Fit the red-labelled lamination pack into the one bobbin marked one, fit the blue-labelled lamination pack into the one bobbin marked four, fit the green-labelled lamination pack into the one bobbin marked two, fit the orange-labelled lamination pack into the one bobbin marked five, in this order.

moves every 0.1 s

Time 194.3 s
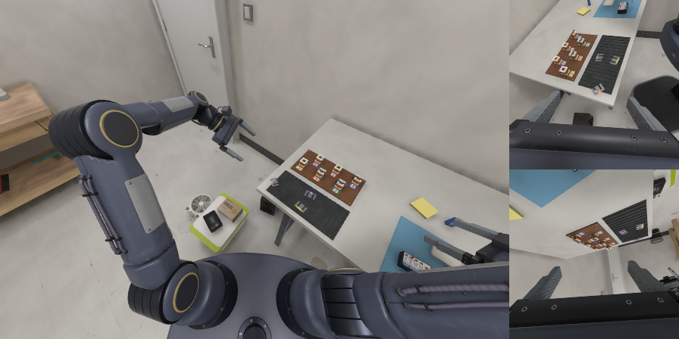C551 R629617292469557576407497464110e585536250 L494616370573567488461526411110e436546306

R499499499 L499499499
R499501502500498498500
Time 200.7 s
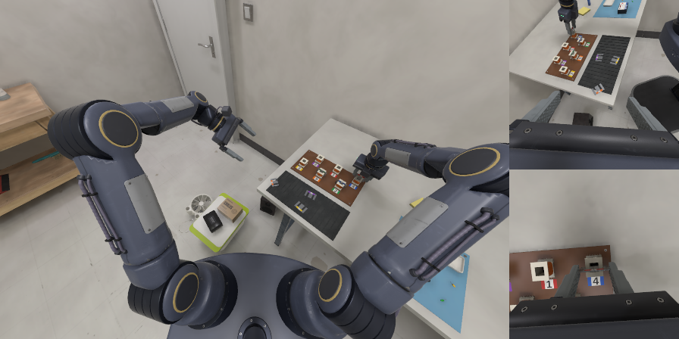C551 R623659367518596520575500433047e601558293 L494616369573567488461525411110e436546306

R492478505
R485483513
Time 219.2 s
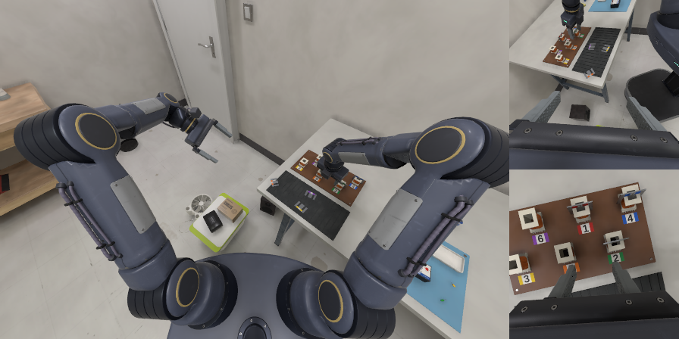C551 R585658362527595517564496423059e580548296 L471616367573567488462526411110e428546302

R448500503501513493500 L458500495
R448501504501513493500 L458500495
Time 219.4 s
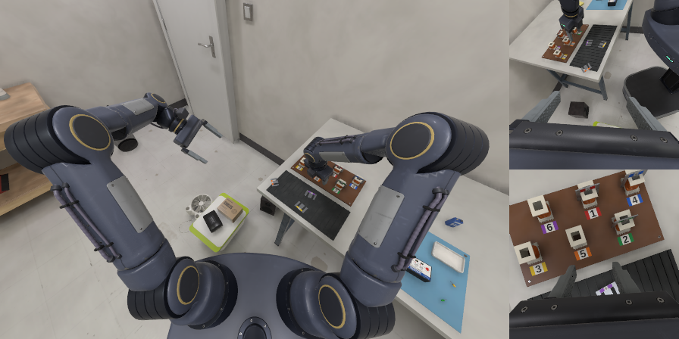C551 R571658363535592515554493416059e572548301 L459616366573567488462526411110e426546301

R450501504501513493500 L461499495
R448502503501514493500 L468499496
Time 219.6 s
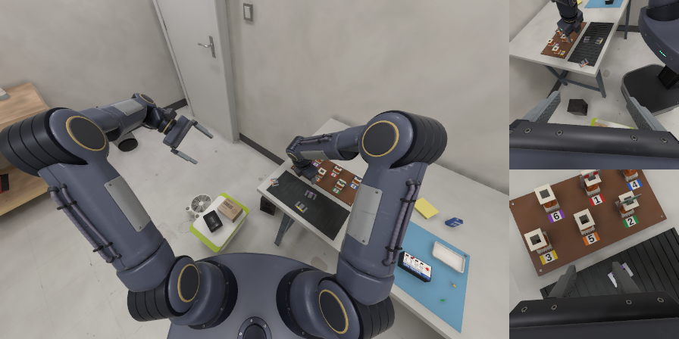C551 R562658364540591512547491412059e563550306 L453616365573567488462526411110e423547301

R449502503501514494500 L478500497
R451503503501513494500 L489500498
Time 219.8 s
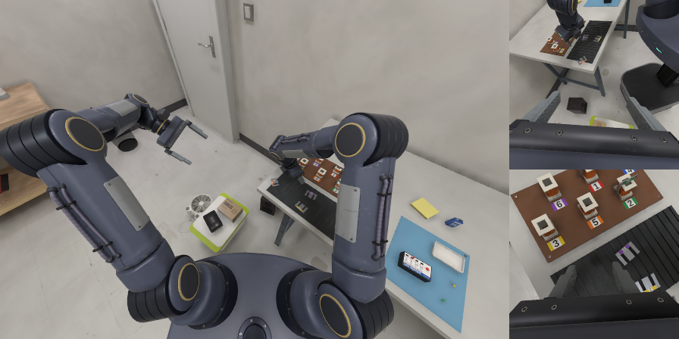C551 R548659365547588507534489407059e553553310 L447616365573567488462526411110e422548301

R450504503501513493500e457523518
R450504503501512493500e458526517
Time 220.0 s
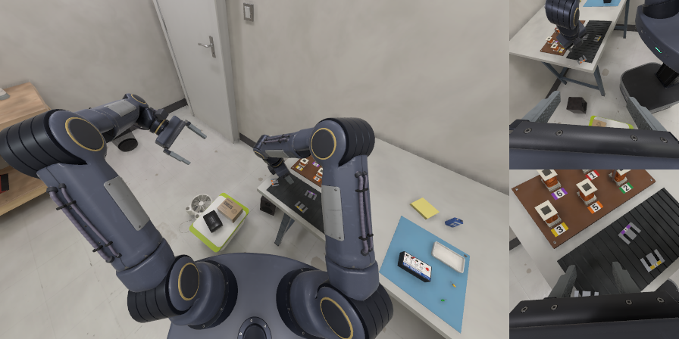C551 R537660366553585503524488404059e543558314 L447616365573567488461526411110e422548301

R455505503501511494500
R467506502501508496500
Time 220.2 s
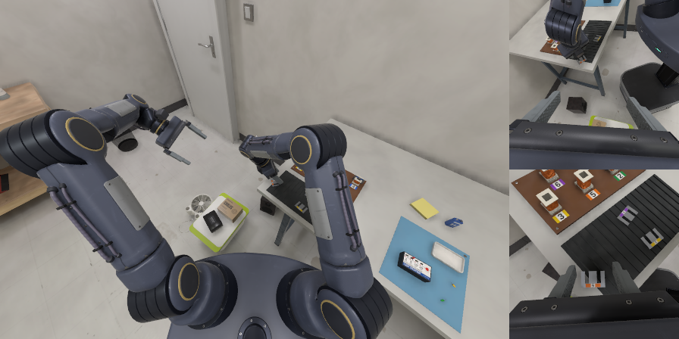C551 R527661366556583499516488402059e534564317 L447616365573567488461526411110e422548301

R482506500500505498500
R492504499
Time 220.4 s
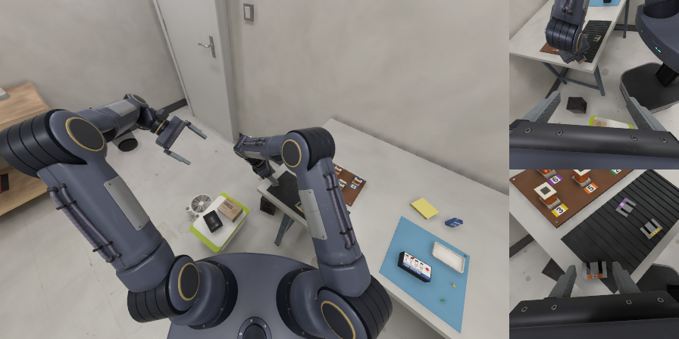C551 R525662366557582497513488402059e530567318 L447616365573567488461525411110e422548301

hold
R501499500501500500500
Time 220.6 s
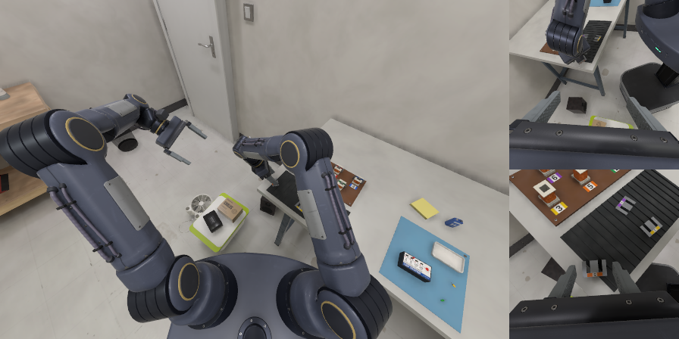C551 R524663366557582497512488402059e529568318 L447616365573567488461525411110e422548301

hold
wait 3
R502500499
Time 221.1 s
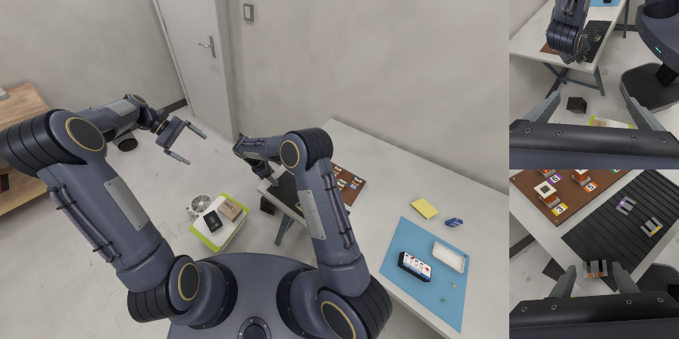C551 R524663366558582497512488401059e529568318 L447616365573567488461525411110e422548301

L502498498
R502499500
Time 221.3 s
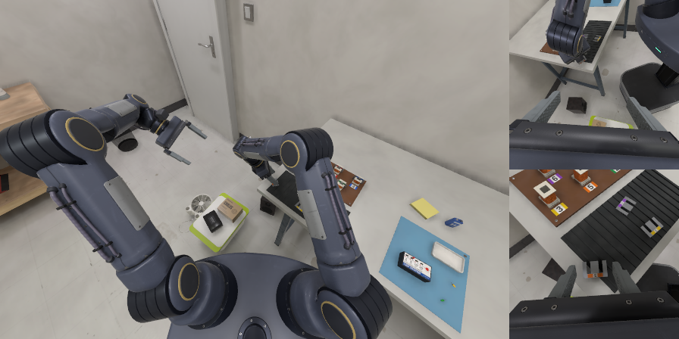C551 R524663366558582497512488401059e529568318 L447616365573567488461525411110e422548301

hold
R501499499
